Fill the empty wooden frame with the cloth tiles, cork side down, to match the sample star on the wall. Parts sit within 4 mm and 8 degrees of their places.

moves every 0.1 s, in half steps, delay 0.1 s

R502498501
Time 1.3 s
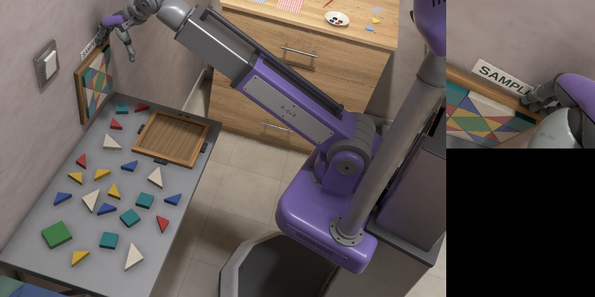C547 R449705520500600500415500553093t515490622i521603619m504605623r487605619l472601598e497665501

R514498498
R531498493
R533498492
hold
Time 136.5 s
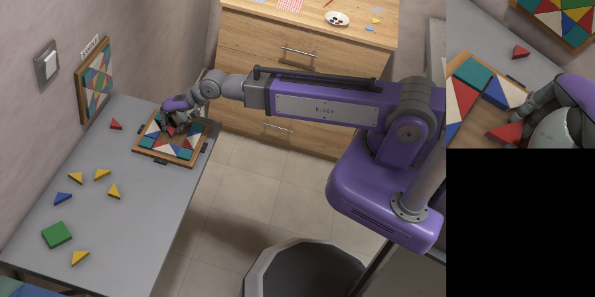C547 R492764506499600495407501537019t515530621i524568623m506560622r492529564l483531557e542707493

Rt500499500m500501500r500500499l499500500
Ri500501500m500502500r500500499l500500501
Rt500497500i500503500m500504500l501500500
Rt500493500i499507500m500512501r500500503l501500502
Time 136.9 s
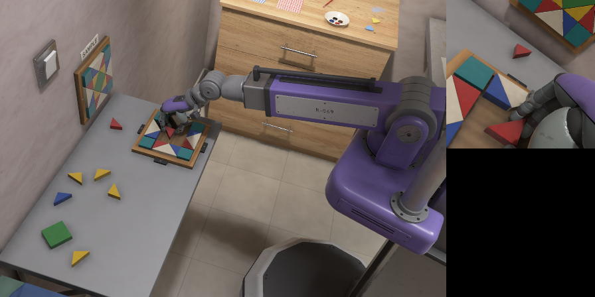C547 R492764506499600495407501536022t515529621i525571623m506561622r492529564l482531556e542708493

Ri499507500m500516501l500501508
Rt500495501i499506500m501515501r499501509l500500506
Ri500501500m501505500r499501506l500501509
Rt500498500m501499500r500501504l500501505
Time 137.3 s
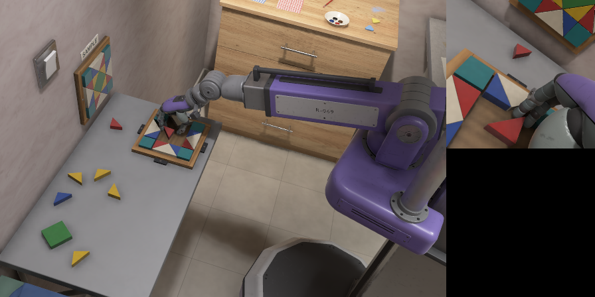C547 R492764506500600495407501537041t515522622i524578623m506577623r492529570l482531562e542708493

R502494501501500504500t500499500r500501503l500502504
R504476501505500511500i500499500m500498500r500501503l500501502
R503464497511500516500i500498500l500501502
R499468488512500519500i500497500r500501503l500501502
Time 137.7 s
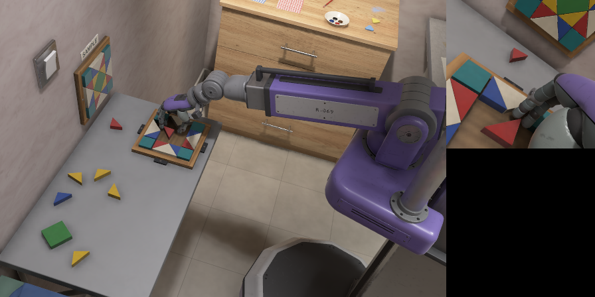C547 R492761506495600497407496536040t515521622i524578623m507575623r492530575l482532567e544707492

R492484481512500519500i500497500
R493498483512502519500
R496506487512502519500l501500502
R500514494508500514500
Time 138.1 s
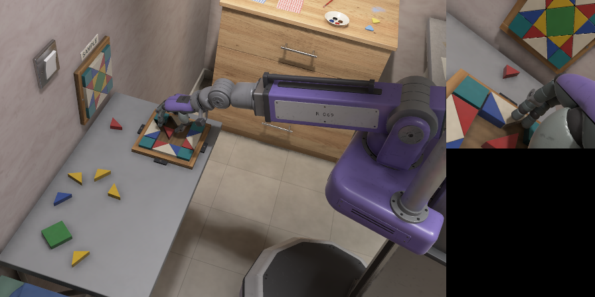C547 R490759503481598506409480536039t515521622i524574623m507574623r492531577l481533569e548707486

R500518500505500509500
R491514511
R481506520
R474500526l500500501
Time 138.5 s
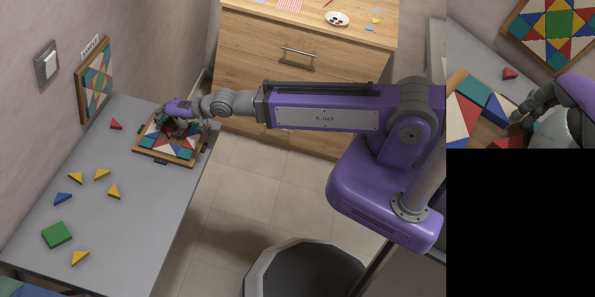C547 R489762503476597510410474535039t515521622i524574623m507574623r492531578l482533570e550712485

R474498526
R476498526
R480498523
R486498517
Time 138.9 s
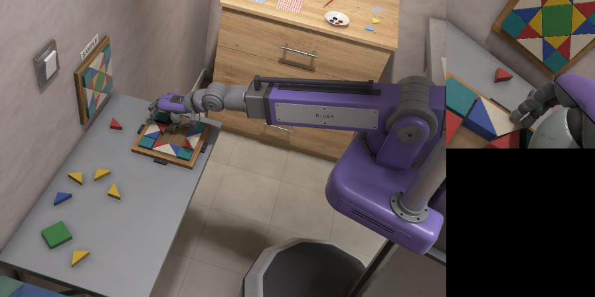C547 R483762509476597509410474535039t515521622i524574623m507574623r492531578l482532570e544713489

R493498510
hold
hold
hold
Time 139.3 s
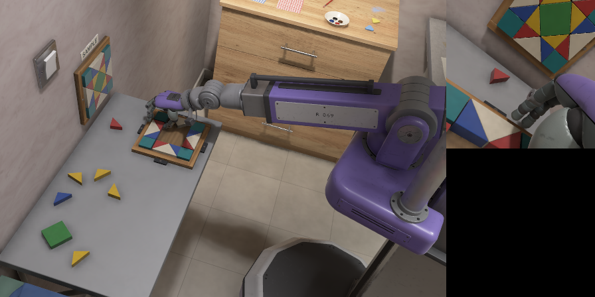C547 R481762511476597509410474535039t515521622i524574623m507574623r492531578l482532570e542713491

R504482499
R503466497500502500500t500499500i500501500m500501500
R494462495499514496500t500498500i500502500m500502500
R485468498496526493500
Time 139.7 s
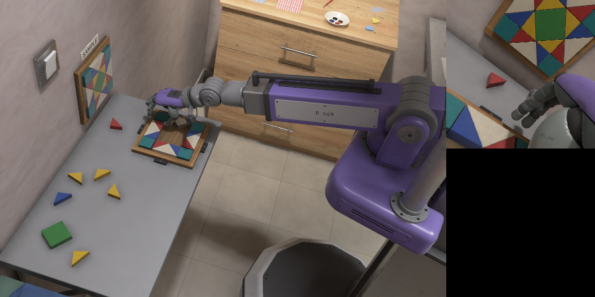C547 R481758510477597510411475537039t515520622i524575623m507575623r492531578l482532570e542710491

R469480501496536493500
R459490502496540493500
R450496500496540493500
R448498499496540493500
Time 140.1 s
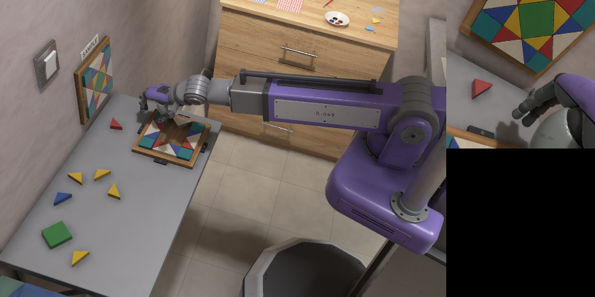C547 R474755510485598511422481559042t515519622i524576623m507576623r492531578l482532570e532705485

R448498499494540493500
R448496499494540495500
R448498501493540496500
R448498501493540496500
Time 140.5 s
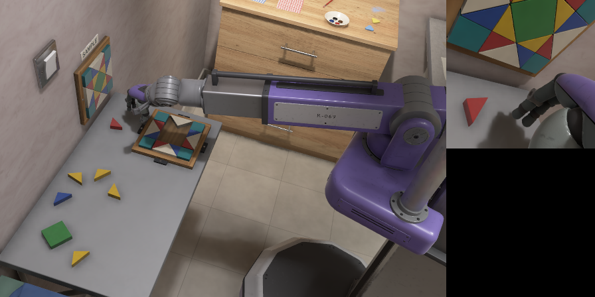C547 R465755510492599511438486578042t515519622i524576623m507576623r492531578l482532570e513704480

R448500501492538494500
R448502501493538496500
R452508501491538496500
R459510502491538498500
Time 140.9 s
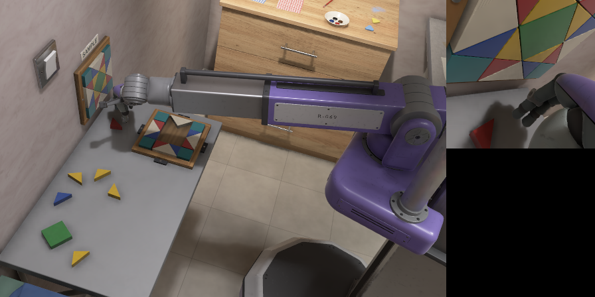C547 R453755510498600507463493593042t515519622i524576623m507576623r492531578l482532570e493703478

R469512501491538498500
R480510502493534498500
R490506501496522499500
hold
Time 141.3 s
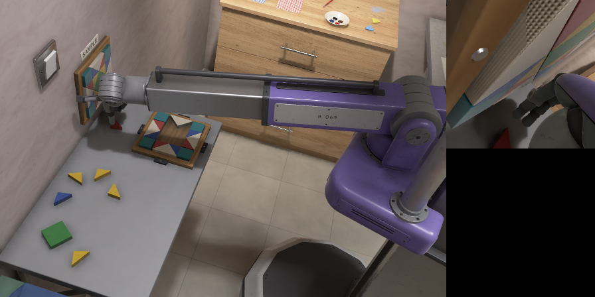C547 R446758510500600501489499599042t515519622i524576623m507576623r492531578l482532570e478704479

hold
hold
hold
R502512501
R502528501
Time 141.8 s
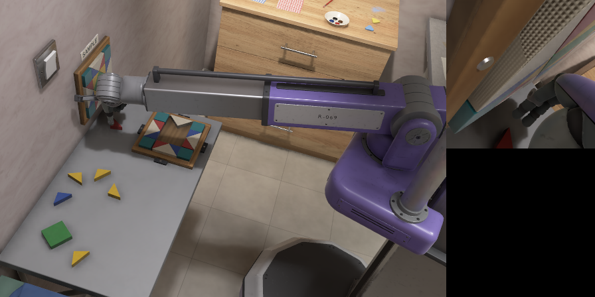C547 R446758510500600500492500600042t515519622i524576623m507576623r492531578l482532570e476704479

R502532501
R502528501t500503500i500497500m500498500
R502518501t500506500i500494500m500495500
R502508501t500509500i500491500m500492500
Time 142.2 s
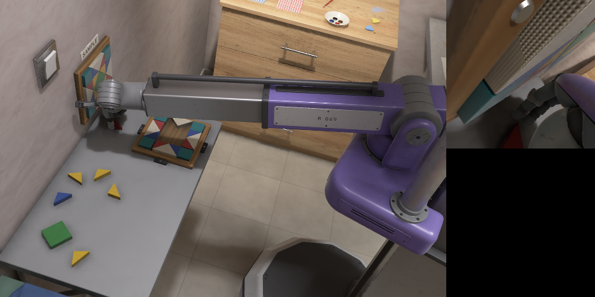C547 R446765510500600500492500600042t515519622i524576623m507576623r492531578l482532570e476710479

R502502499t500511500m500490500
R502500499t500504500i500493500m500495500
Rt500499500i500493500m500501500
Rt501503499i500498500m500497499
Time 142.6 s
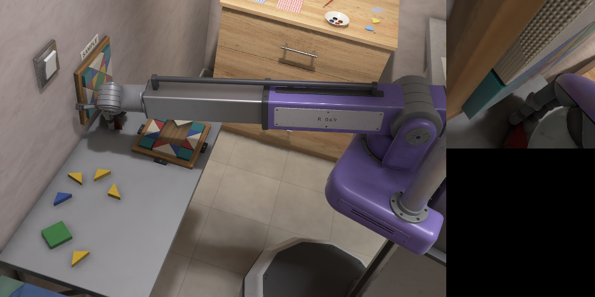C547 R446766510500600500492500600026t515527623i524567623m507569623r492531578l482532570e476711479

Rt501510497i499498499m500494498r500500498l501500499
Rt502514496i499498499m500492498r500499496l501499496
Rt501512496i499497499l502499496
Rt501511497i499496499r500499496l502499496
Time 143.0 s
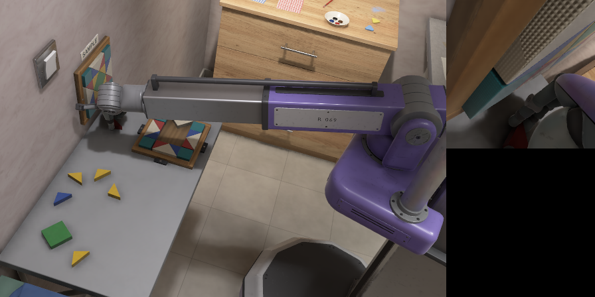C547 R446766510500600500492500600024t515528622i524565623m507568623r492531577l482532570e476711479

Rm499492497r500499496l502499496
Rr500499496l501499496
hold
R502496501t500510498m500492498r500499496l501499496
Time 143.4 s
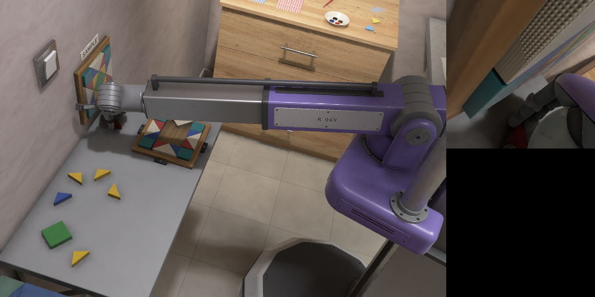C547 R446766510500600500492500600022t515529622i523564623m506568623r492530572l484531563e476711479

R502482501
R504464501500498500500r500499496
R512454499500490500500t499510497r500499496l500501498
R523452500500480500500
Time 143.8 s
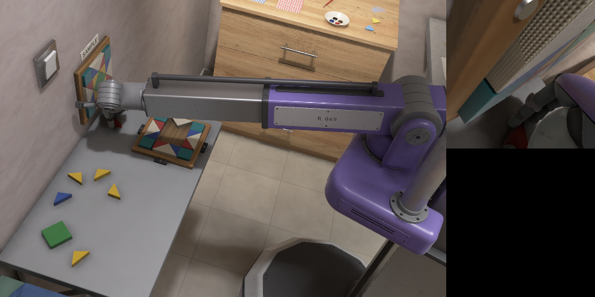C547 R446763510500600500492500600022t515529622i523564622m506568623r492529569l484530560e476709479

R537468498500470500500i500498500r500500496
R547484497500466500500
R555496496500462500500
R557498496500460500500t501511496i499496499m501491496r499500497l500500499
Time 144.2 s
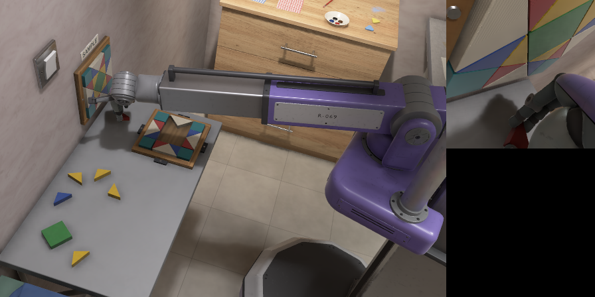C547 R452757509500600500473500596021t514530622i524564623m506568623r492528566l484531558e488703480

R560498497500458500500t501512496m500490496
R562498497498460501500t501513495i499495499m500489496
R562498497500460500500i499496499m500490497r500501498
R559498495500460500500
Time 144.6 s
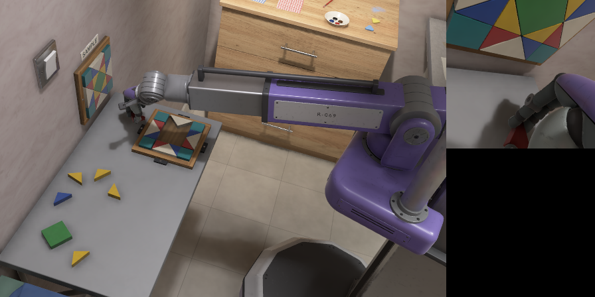C547 R464757508501600500446500584020t514530622i524563623m506568623r492528564l483531556e506702482

R560498497500460500500
R560498497500460500500
R560498497500460500500
R559498495500458500500
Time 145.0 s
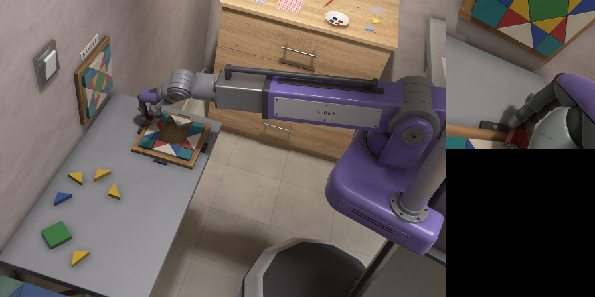C547 R476757507500600501424500565020t514531621i524563622m506568623r492529564l483531556e523702485

R562498497500458500500
R560498497499460498500
R556498498499462498500
R549500498500464500500
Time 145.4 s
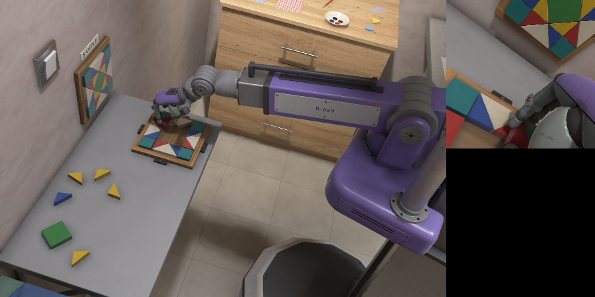C547 R487757506500600501410500543020t514531621i524563622m506568623r492529564l483531556e538702490

R537504498500468500500
R525508499500474500500t500509497i499498499
R515506500498484501500t500507498i499499500m500491497
hold
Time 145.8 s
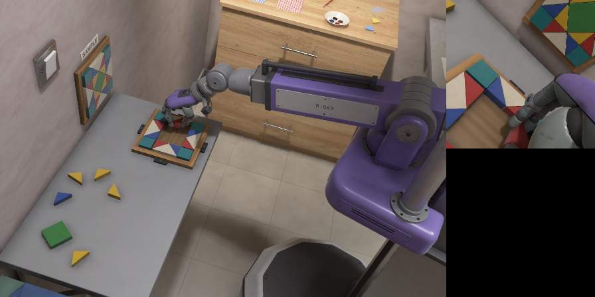C547 R495757506500600502402500520020t514531621i524563622m506568623r492529564l483531556e547702494

hold
hold
R502510499500504500500
R504520499500506500500
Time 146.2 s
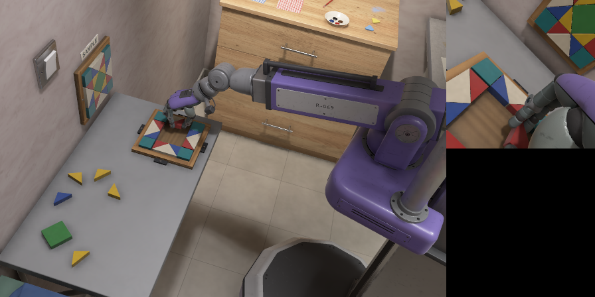C547 R496758506500600501401500515020t514530621i524563623m506568623r492529564l483531556e547703495

R504524499
R502520501t500506499m501493498
R501514502t500502500i500499500m500498500r500500499
R502508501t500499500i500501500m500501500r500499500
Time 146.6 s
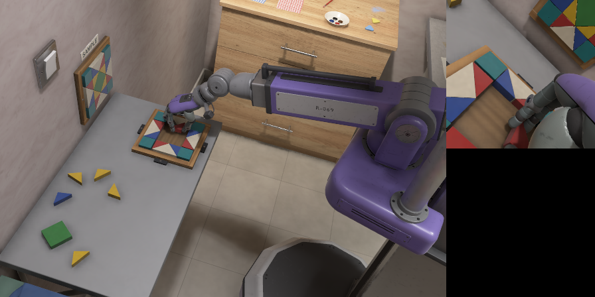C547 R497762505500600501402500518021t514530621i524563623m506568623r492529564l483531556e547706494

R502504501r499500500
Ri500502500m500501500r500501500
Rt500499500m500501500r500501500
Rt500497500i500504500m500503500
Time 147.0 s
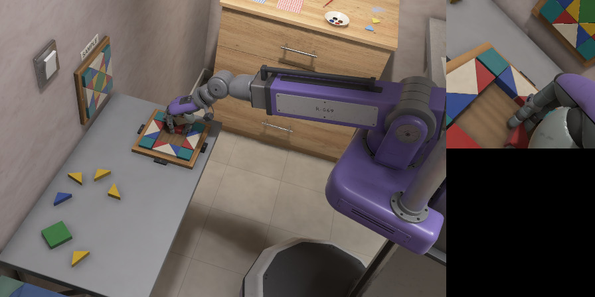C547 R497764505500600501402500518023t514528622i524564623m505570623r492529564l483531556e547707494

Rt500493500i500510500m500507499r500500503l500500503
Rt501494500i499512500m501507499r500499506l500500508
Ri499511500r499501510l500500506
Rt501496500i499508499l500501509
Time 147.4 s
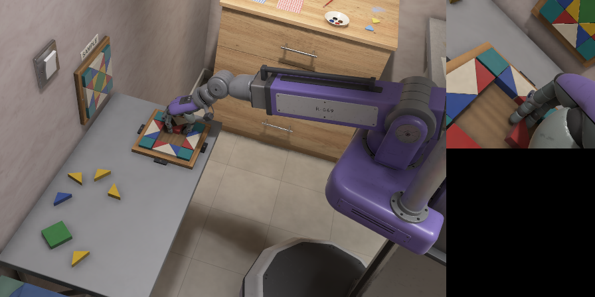C547 R497764505500600501402500518033t514525622i524570623m505575623r492529566l483531557e547707494

R502500499i500501500m501499500
R502496499499500498500t501495501i500497500m500498500r500502504l499502507
R500478500499500490500l500501502
R499464498497500482500t500495501m500498500r500501502l500501502
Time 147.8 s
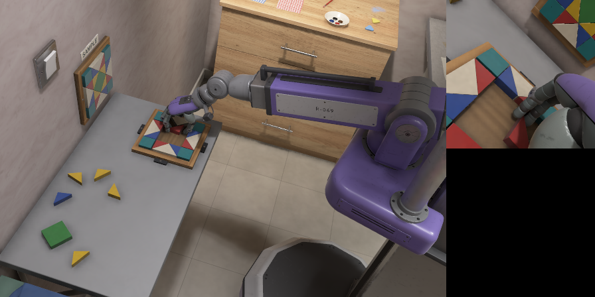C547 R497764505500600501402500518039t515523621i523577623m507577623r491530576l482531567e547707494

R501468483496500478500t500498500m500498500l500500502
R506482471494500479500t500501500
R506496469494500479500
R502506477496500480500
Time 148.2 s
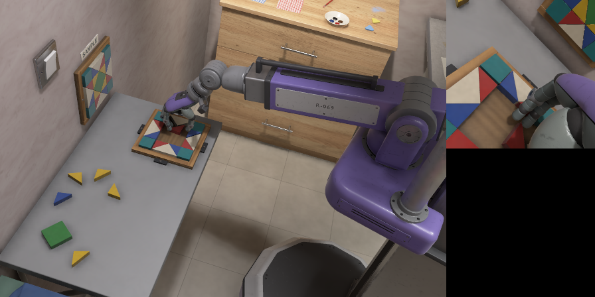C547 R497759503513599499402513518041t515519622i523575623m506575623r492531578l482532569e541700493

R499514488497500484500
R502518499497500490500
R512514507
R522506512
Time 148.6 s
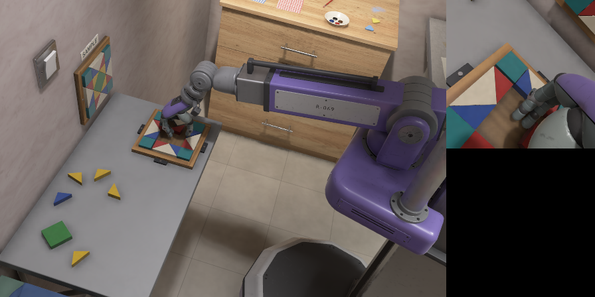C547 R498761499526597496405526517039t516521622i523575623m506574623r492532578l482532570e535701492

R527500515
R530498518
R530498518
R525498516
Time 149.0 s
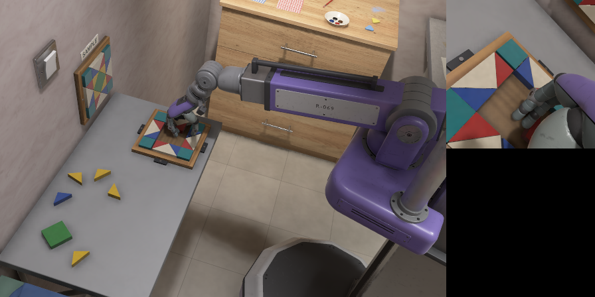C547 R502762501526597495405526517039t516521622i523575623m506574623r492532578l482532570e540701494

R518498511
R512498507
hold
hold
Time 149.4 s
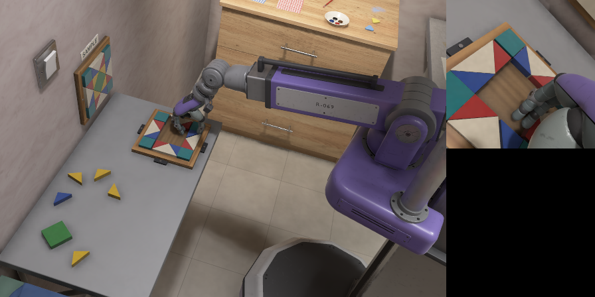C547 R506762504526597495405526517039t516521622i523575623m506574623r492532578l482532570e543701496

hold
R500482500
R495466497t499502500m500499500
R484462488501504502500t499503500i501497500m500498500
